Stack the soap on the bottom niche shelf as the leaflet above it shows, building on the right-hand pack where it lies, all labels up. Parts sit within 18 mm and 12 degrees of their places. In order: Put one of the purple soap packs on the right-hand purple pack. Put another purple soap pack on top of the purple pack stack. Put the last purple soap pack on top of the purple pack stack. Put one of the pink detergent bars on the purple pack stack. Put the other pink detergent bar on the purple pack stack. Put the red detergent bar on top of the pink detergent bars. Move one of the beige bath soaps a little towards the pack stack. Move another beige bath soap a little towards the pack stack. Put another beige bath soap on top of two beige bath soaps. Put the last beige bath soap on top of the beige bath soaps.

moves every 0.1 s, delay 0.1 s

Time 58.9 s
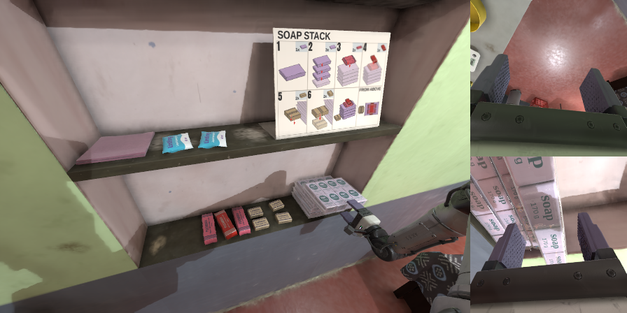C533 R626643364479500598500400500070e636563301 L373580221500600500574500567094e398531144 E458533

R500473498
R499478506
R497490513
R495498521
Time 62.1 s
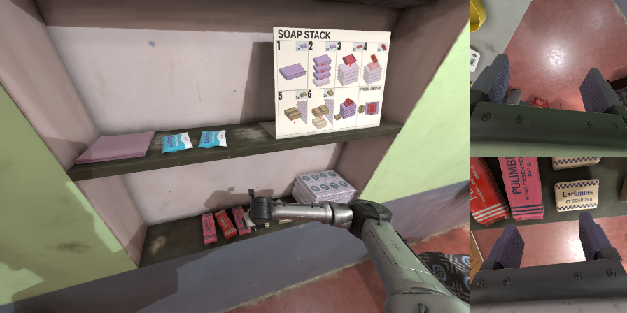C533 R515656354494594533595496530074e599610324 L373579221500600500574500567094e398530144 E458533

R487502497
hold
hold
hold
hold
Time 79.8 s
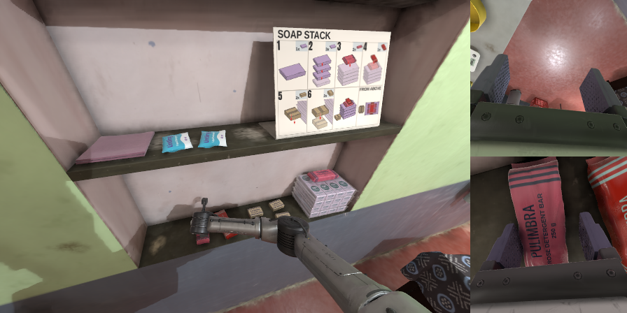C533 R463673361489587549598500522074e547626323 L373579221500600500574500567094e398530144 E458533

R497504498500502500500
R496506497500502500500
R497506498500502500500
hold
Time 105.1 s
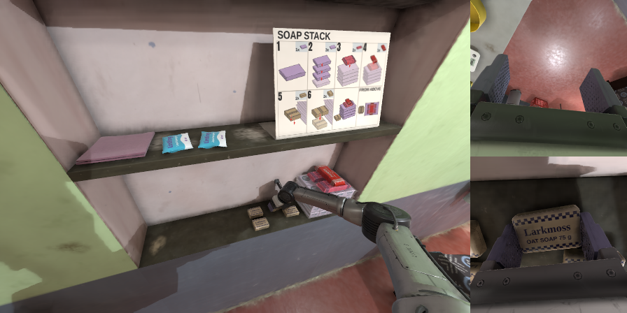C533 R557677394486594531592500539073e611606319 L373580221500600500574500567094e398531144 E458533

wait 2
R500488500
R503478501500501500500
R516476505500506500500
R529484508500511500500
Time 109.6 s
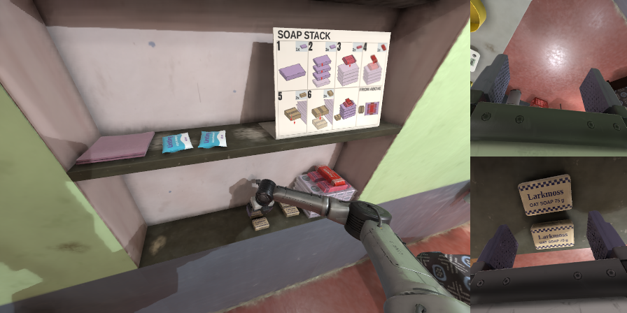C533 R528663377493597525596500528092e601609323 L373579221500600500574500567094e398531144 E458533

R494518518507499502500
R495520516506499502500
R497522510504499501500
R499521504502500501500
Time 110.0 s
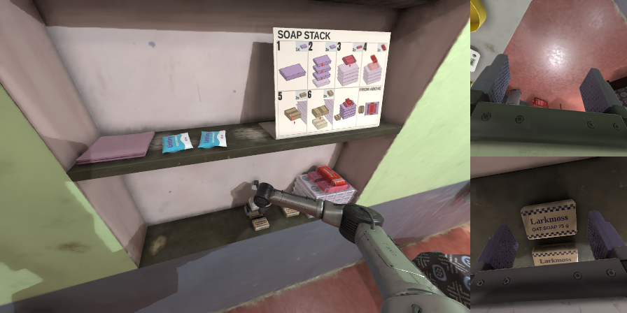C533 R526671383490594532595500530092e598614323 L373579221500600500574500567094e398531144 E458533

R500517500
R500512500
R501506501
R501502500
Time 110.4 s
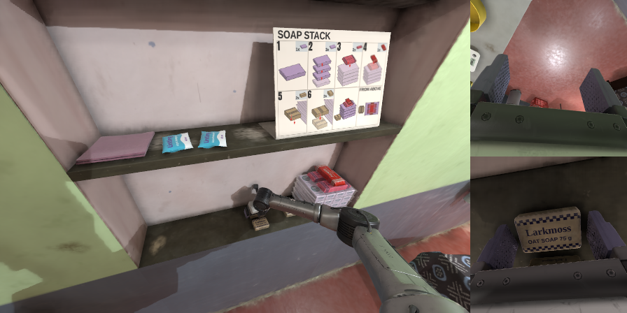C533 R526677383490594533596500529092e597616323 L373579221500600500574500567094e398531144 E458533

hold
R500500500500500500468
hold
hold
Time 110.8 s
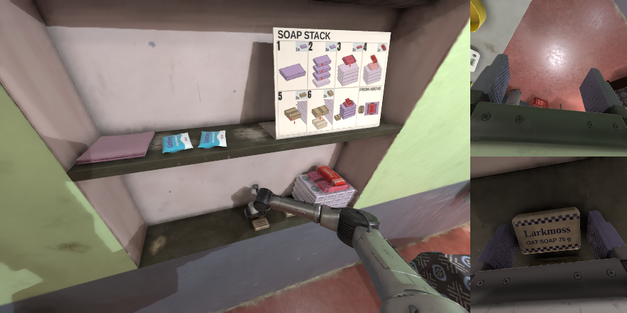C533 R526677383490594533596500529087e597616322 L373579221500600500574500567094e398530144 E458533

hold
hold
hold
hold
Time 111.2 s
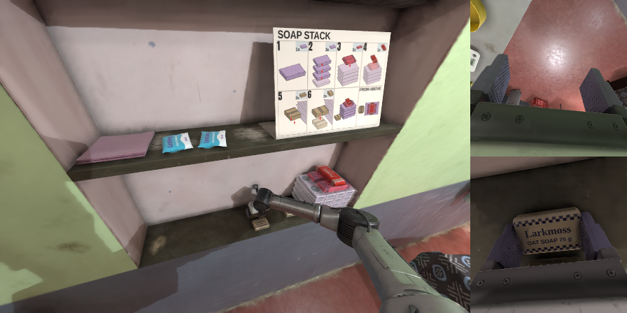C533 R526677383490594533596500529073e597616322 L373579221500600500574500567094e398530144 E458533

hold
R500487500
R501475500500501500500
R507474503500507500500
R515484504500514500500
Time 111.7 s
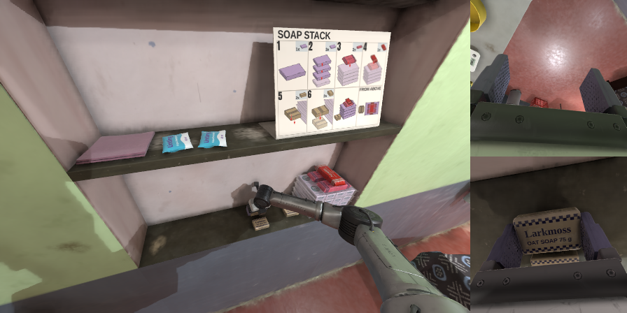C533 R527669383491594533597500526073e598613323 L373579221500600500574500567094e398531144 E458533

R526493505500522500500e511490499
R534497506500529500500
R538499508500533499500
R539500508500534499500
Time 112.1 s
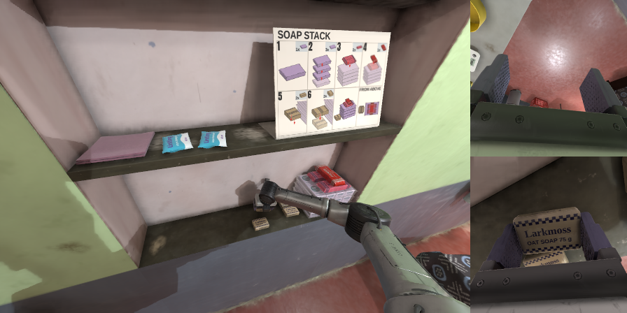C533 R540667386504594534599500488073e603610322 L373580221500600500574500567094e398531144 E458533

R538499508500534500500
R539499508500535500500
R539499507500535500500
R538499506500534500500
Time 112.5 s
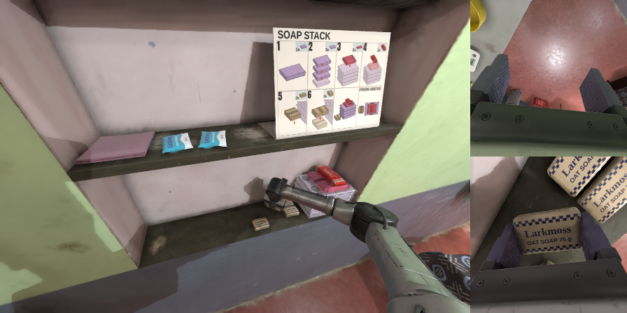C533 R556667389520594528582500442073e606609321 L373580221500600500574500567094e398531144 E458533

R538499506500534500500
R538499506500534499500
R537499506500533499500
R534499505500531499500e500496501
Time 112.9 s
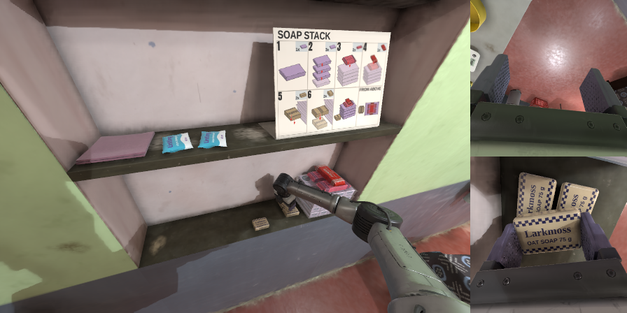C533 R571667391531594515546500411073e607609321 L373580221500600500574500567094e398531144 E458533

R525499504500524500500
R516499503500515500500
R508500501500507500500
hold
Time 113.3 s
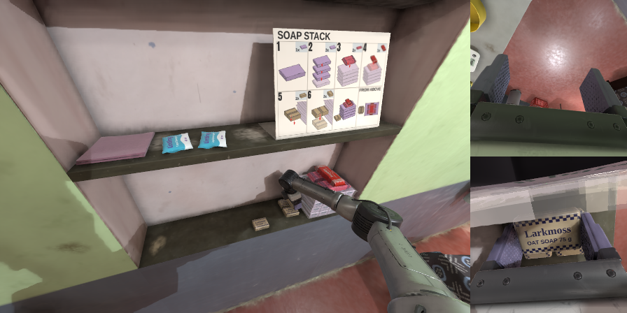C533 R579667392533594507522499403073e606608321 L373580221500600500574500567094e398531144 E458533

hold
hold
R500506501
R500511500
R499511500
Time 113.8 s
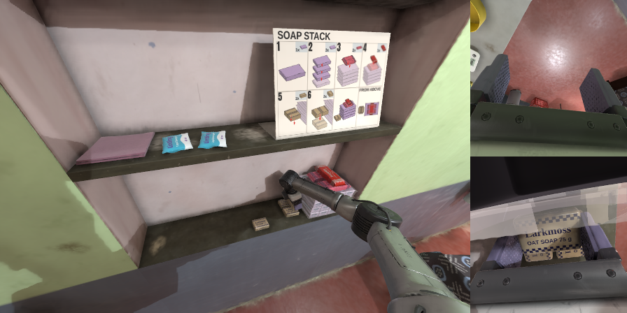C533 R579669393534594507522499402073e606609321 L373580221500600500574500567094e398531144 E458533

R499507500501500500510
R500503500501500500508
R500501500500500500500
hold
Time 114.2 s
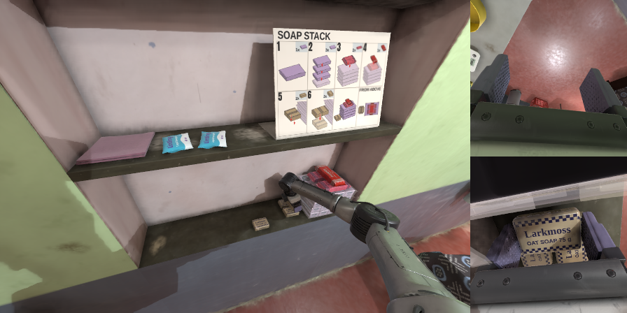C533 R579671393534594508522500402083e605610321 L373580221500600500574500567094e398531144 E458533

hold
hold
hold
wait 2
R497488499
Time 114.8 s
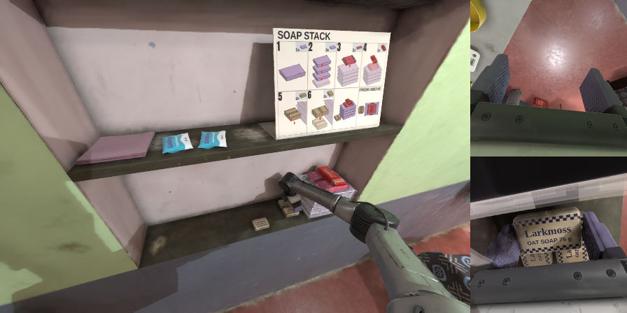C533 R579671393533594507522500402081e605610321 L373580221500600500574500567094e398531144 E458533

R492478497500499500500
R487478494500493500500
R483487489499485500511
R478495483498477501500
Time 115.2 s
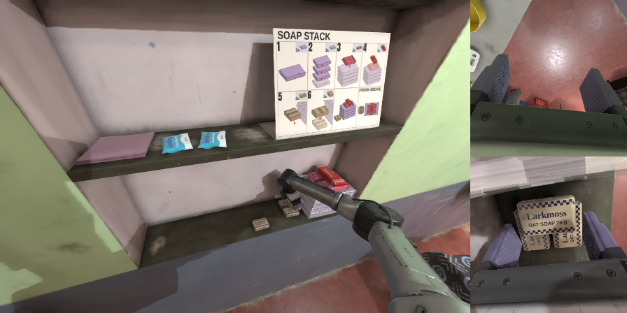C533 R574664390533594511532500405081e608607321 L373580221500600500574500567094e398531144 E458533

R473498480497471501500
R470499478497467501500
R469500477498466502500
R470500476498466502500
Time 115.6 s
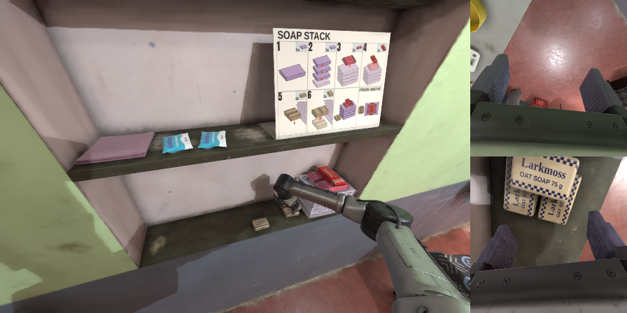C533 R562663381524595520569498428092e612604319 L373580221500600500574500567094e398531144 E458533

R470500476497467502500
R469500476497467501500
R469500476498466501500
R469499475498466502500
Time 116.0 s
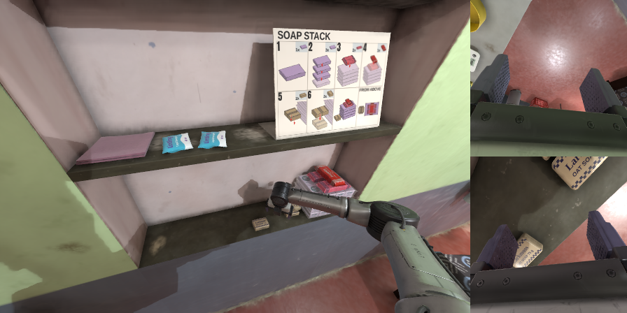C533 R550663371511596526595497469092e614603318 L373580221500600500574500567094e398531144 E458533

R469499475497467502500
R470500476497468501500e497498503
R472500478498470501500e496500503
R479499484499477501500
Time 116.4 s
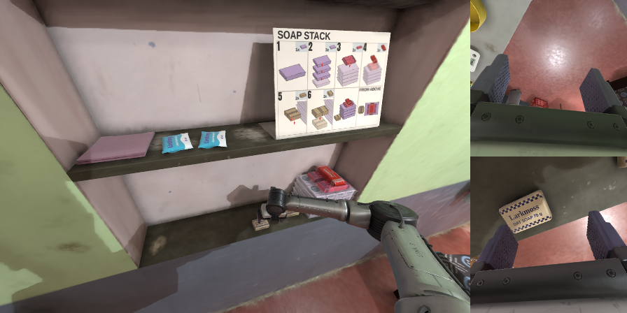C533 R538662362498597525599499514092e613603319 L373580221500600500574500567094e398531144 E458533

R486500489499485501500
R493500494499493501500
hold
hold
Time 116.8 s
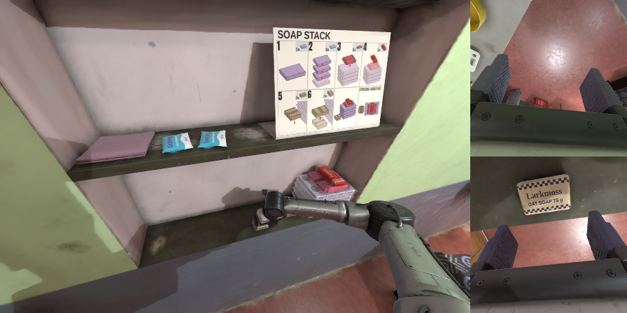C533 R534662358493597523596500528092e612604319 L373579221500600500574500567094e398530144 E458533

R501500501500500500500
hold
R500500500
R499501501
R497506507503501501500
R495512515506501502500
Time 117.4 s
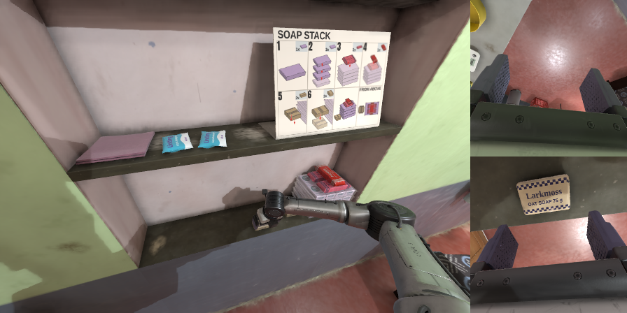C533 R534663359493597523596500528092e612604319 L373579221500600500574500567094e398530144 E458533

R493517517507501502500
R494520516506501502500
R496522509504501501500
R499522503
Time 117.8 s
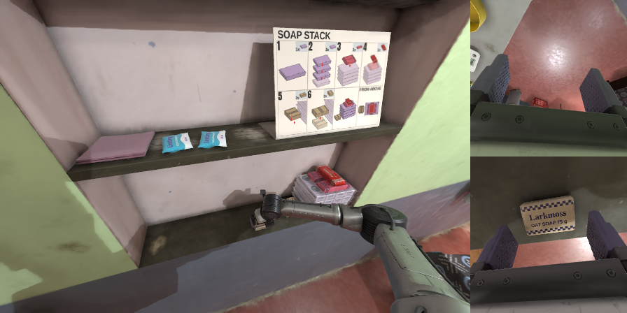C533 R531670366491594532596500526092e609610319 L373579221500600500574500567094e398531144 E458533

R500518500
R500512500
hold
R500502500
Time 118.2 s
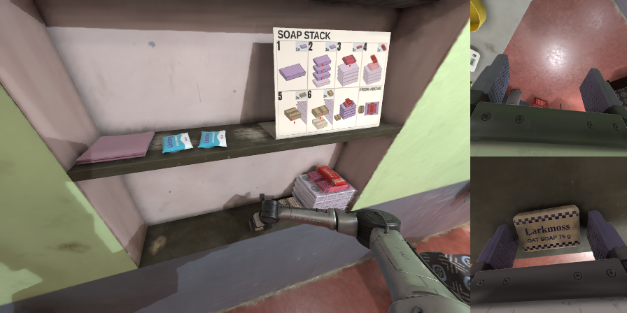C533 R531676366491594533597500526092e608612319 L373579221500600500574500567094e398531144 E458533

hold
R500500500500500500468
hold
hold
hold
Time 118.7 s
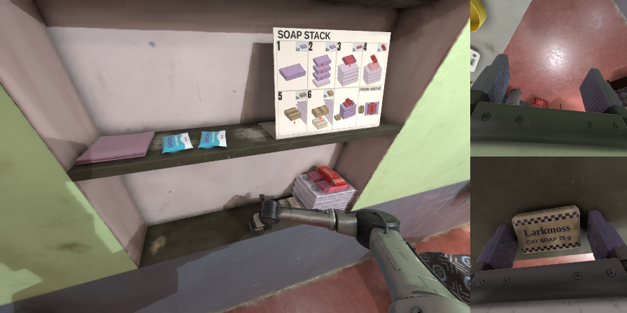C533 R531677366491594533597500526084e608613319 L373579221500600500574500567094e398531144 E458533

hold
hold
hold
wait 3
R500487500
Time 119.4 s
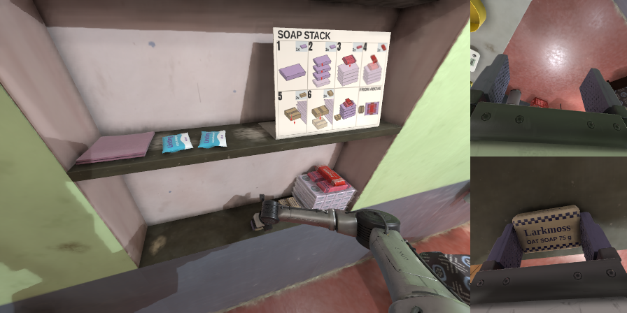C533 R531677366491594533597500526073e608613319 L373579221500600500574500567094e398531144 E458533

R501476501500501500500
R505474504500506500500
R510482508500513500500
R516490512500522500500
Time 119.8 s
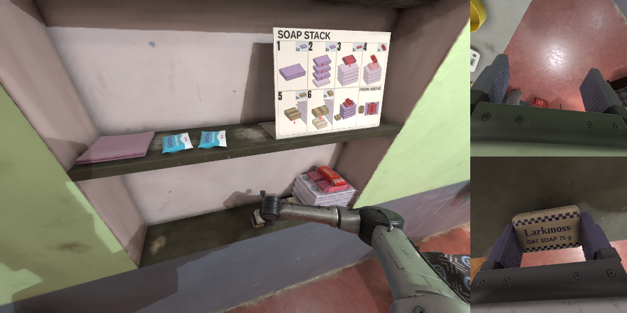C533 R532669367493594533598500521073e609609319 L373579221500600500574500567094e398531144 E458533

R522495516500529500500
R525496518500532500500
R526496518500533500500
R526497518500534499500
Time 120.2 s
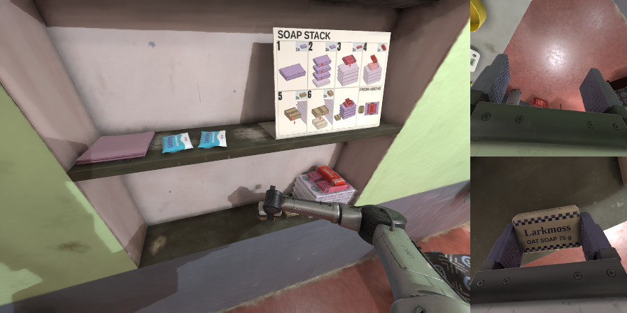C533 R541666373506594533598500480073e609609319 L373579221500600500574500567094e398531144 E458533

R526497518501534499500
R525496517501534500500
R525495517500534500500e494499504
R526496517500534500500
